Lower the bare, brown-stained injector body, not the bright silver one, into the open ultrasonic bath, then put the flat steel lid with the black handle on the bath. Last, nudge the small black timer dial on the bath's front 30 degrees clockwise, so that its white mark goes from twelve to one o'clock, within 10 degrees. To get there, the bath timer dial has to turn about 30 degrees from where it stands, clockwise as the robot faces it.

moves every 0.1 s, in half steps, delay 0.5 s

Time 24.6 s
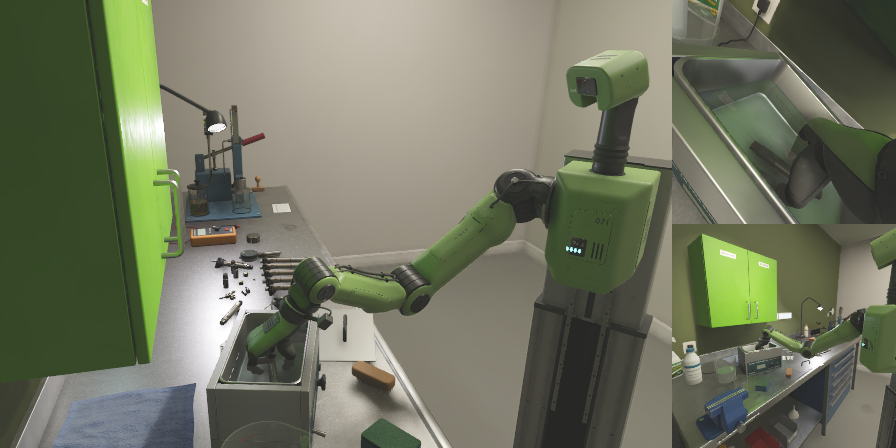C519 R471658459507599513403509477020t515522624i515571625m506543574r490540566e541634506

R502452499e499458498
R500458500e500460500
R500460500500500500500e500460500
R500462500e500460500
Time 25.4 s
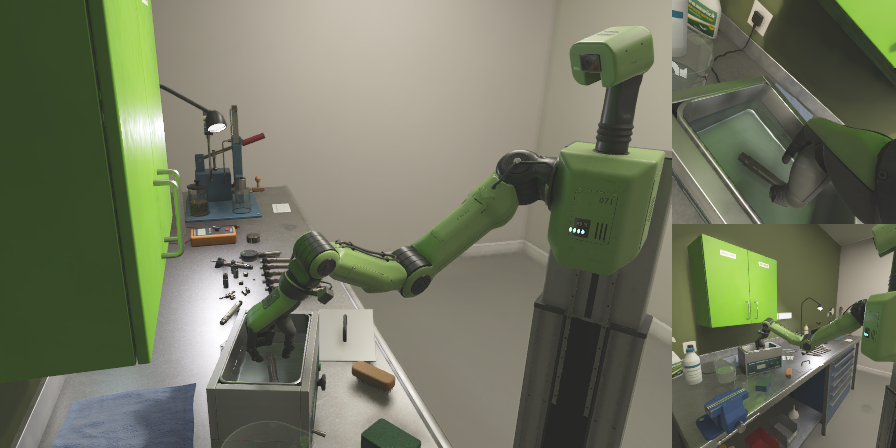C519 R471644459507599513403509477020t515522624i515571625m506543574r490540566e541619506

R500458500e500458500
R502460499e500460500
R502460499e500460500
R500458500e500458500
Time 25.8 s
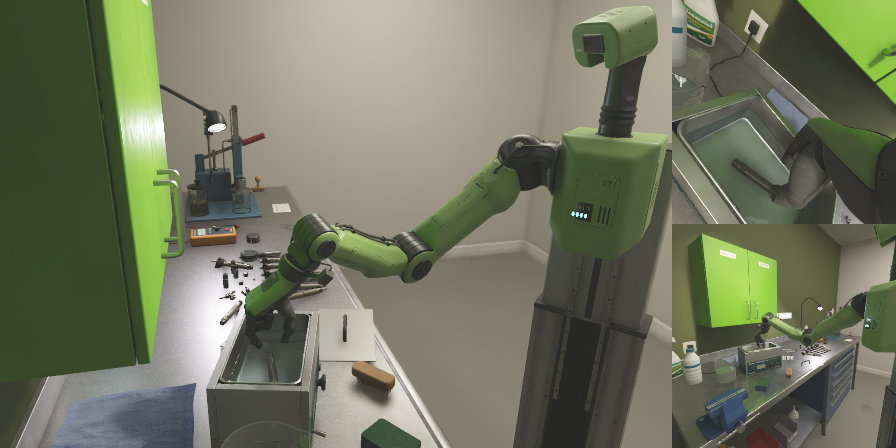C519 R471635459507599513403509477020t515522624i515571625m506543574r490540566e541611506

R500460500e501460502
R500468500e502464503
R500482500e504474502
hold
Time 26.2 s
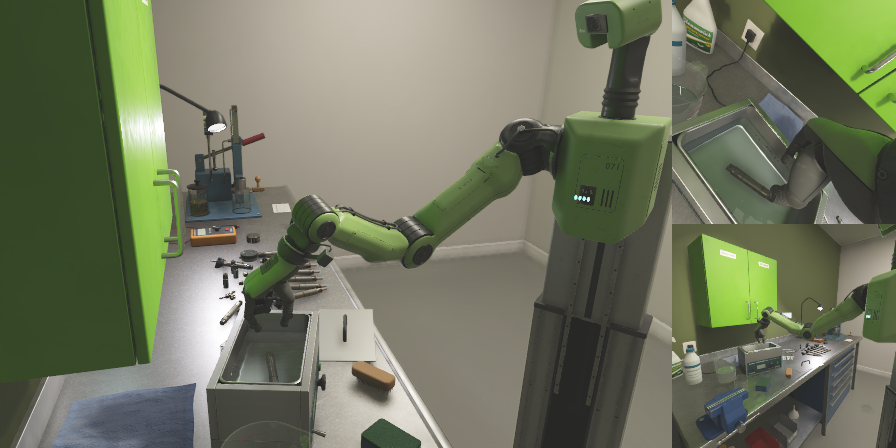C519 R471626459507599513403509477020t515522624i515571625m506543574r490540566e541602506

hold
hold
hold
hold
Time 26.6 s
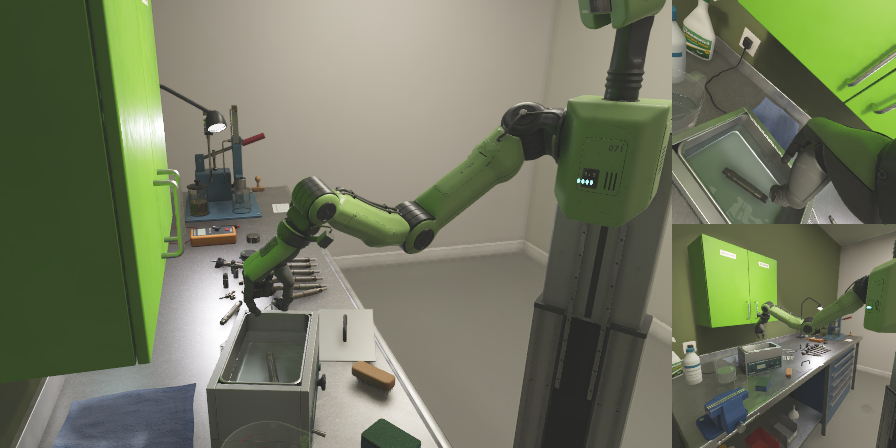C519 R471619459507599512403509477020t515522624i515571625m506543574r490540566e541594506

hold
hold
hold
R503500505500500503500
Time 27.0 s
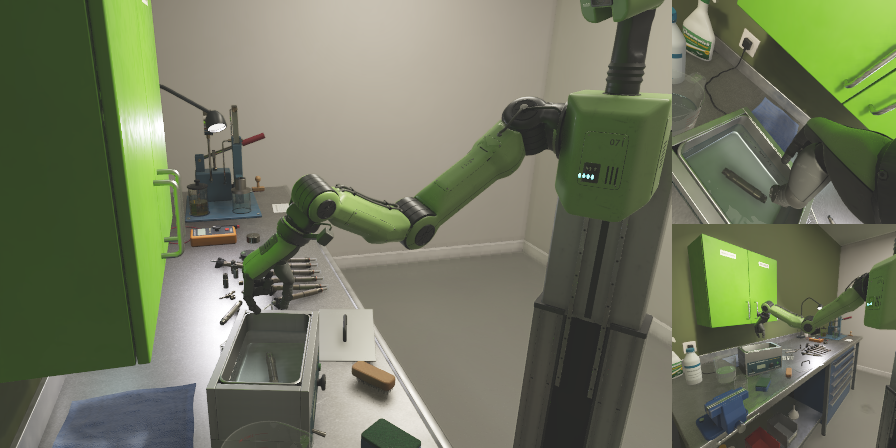C519 R471619459507599513403509477020t515522624i515571625m506543574r490540566e541594506

R509500513501502504500
R516502526499506506500
R519502538499508508500
R526506555501510512500
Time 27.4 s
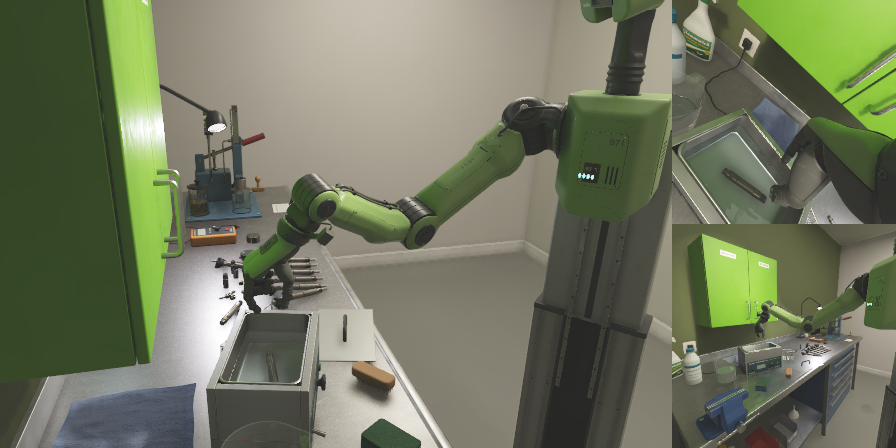C519 R471619459507599513403509477020t515522624i515571625m506543574r490540566e541594506

R535508568499512516500
R542510581498516518500
R547510592499516520500
R549512595499516520500
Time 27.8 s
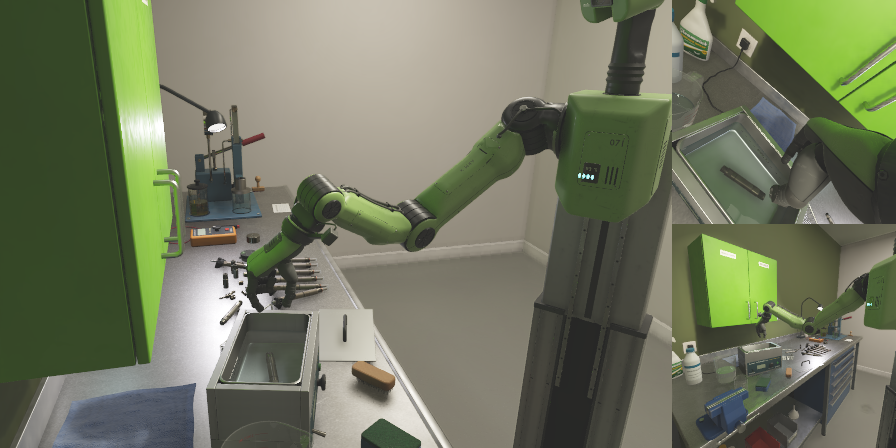C519 R473619463503599512402506480020t515522624i515571625m506543574r490540566e543599512

R550516592499514520500
R549522590498512518500
R546528590499512516500
R545534588499510513500
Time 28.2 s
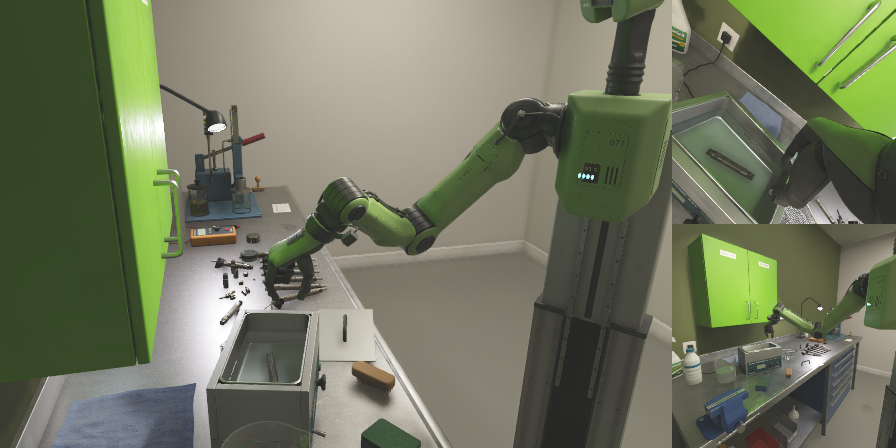C519 R480621478492599511401493490020t515522624i515571625m506543574r490540566e548607534

R544542584499508508500
R541550576498506504500
R535556571496504501500
R530558560493502497500
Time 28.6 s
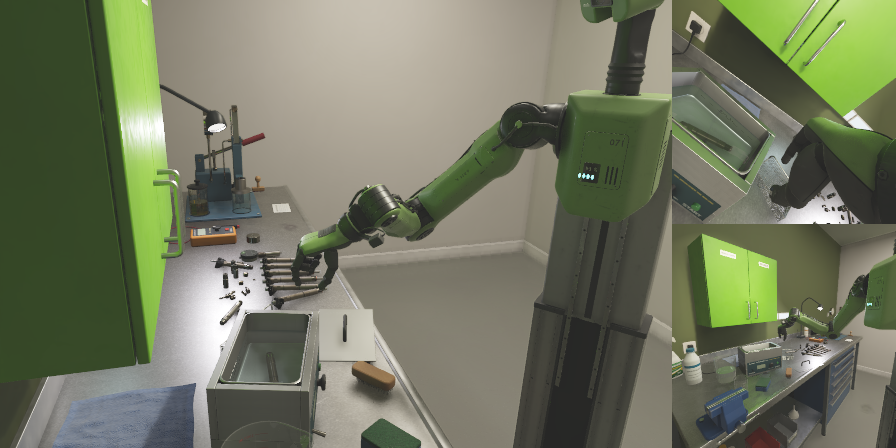C519 R490625498478597512402478500020t515522624i515571625m506543574r490540566e552604562

R526558550491502494500
R520550539490502492500
R515540529490500492500
R511530519494498495500
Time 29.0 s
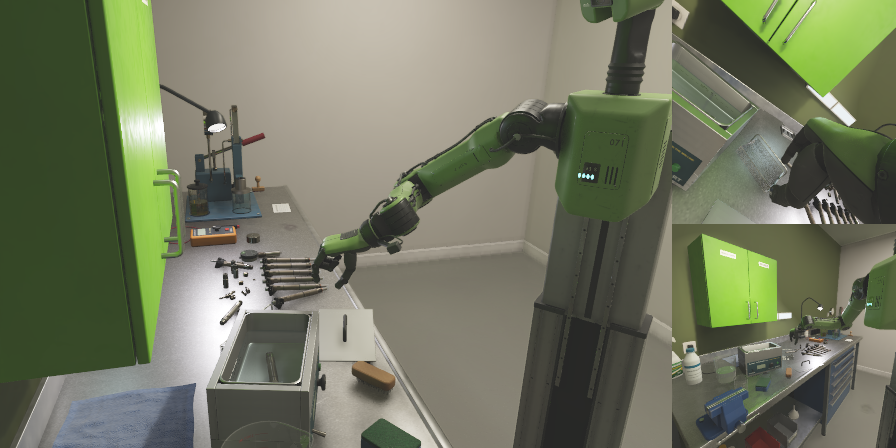C519 R499634516473596511404472505020t515522624i515571625m506543574r490540566e554588583

R508520514497500495500
hold
hold
hold
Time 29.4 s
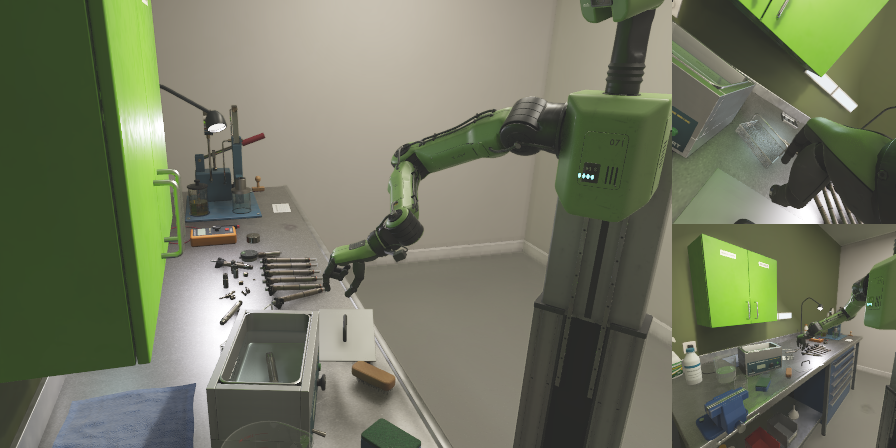C519 R504645526476597505403476508020t515522624i515571625m506543574r490540566e552575590

Rt500499501i500502501m500500501
Rt500492502i501510502m499501512r500499505
Rt500480502i500522501m498510532r499501524
Rt500472499i503525499m497538547r497527550
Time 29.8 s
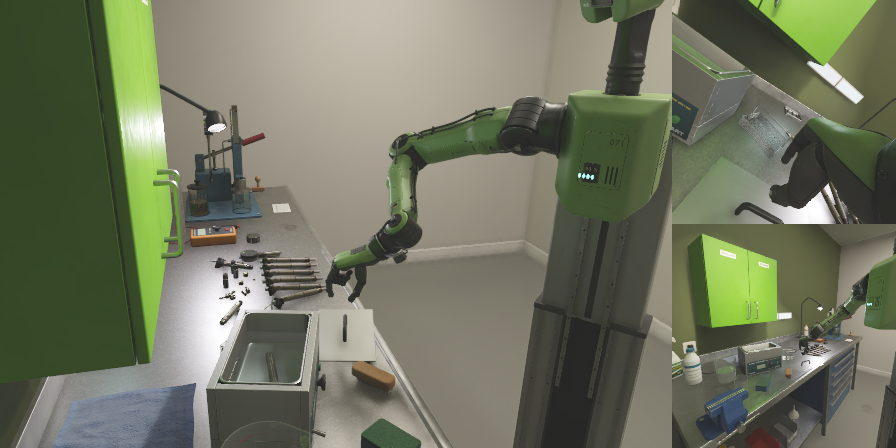C519 R505648528479598502403479508020t515522624i515571625m506543574r490540566e551573591

Rt500474497i503520498m498560538r497554550
Ri505514497m499553519r498564530
Rm501526503r500538508
Rm501510499r501517498
